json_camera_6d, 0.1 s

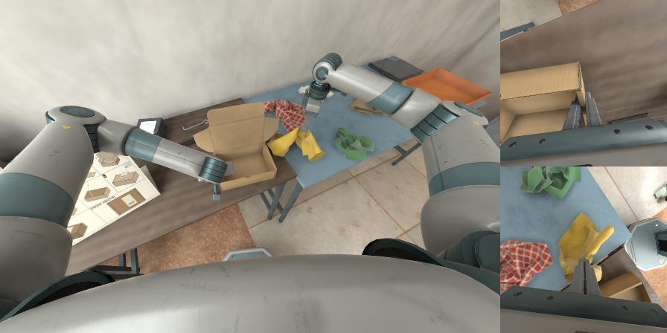R 243 -169 743, 0 54 84, -37 78 -50, 2. L -142 27 747, -13 7 99, -96 22 -14, 9. Base. Head -6 57. Camera 677, 0 -54 -84
{"right": {"position": [0.243, -0.169, 0.743], "rotation": [0.929, 0.311, -0.199, -0.369, 0.782, -0.503], "gripper": 0.002}, "left": {"position": [-0.142, 0.027, 0.747], "rotation": [0.228, 0.973, -0.035, -0.965, 0.221, -0.144], "gripper": 0.009}, "base": [0.000, 0.000, 0.000], "head": [-0.098, 0.991]}

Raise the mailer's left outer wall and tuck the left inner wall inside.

{"right": {"position": [0.288, -0.213, 0.718], "rotation": [0.929, 0.310, -0.202, -0.370, 0.781, -0.503], "gripper": 0.000}, "left": {"position": [-0.142, 0.027, 0.747], "rotation": [0.227, 0.973, -0.034, -0.965, 0.220, -0.145], "gripper": 0.009}, "base": [0.000, 0.000, 0.000], "head": [-0.098, 0.991]}
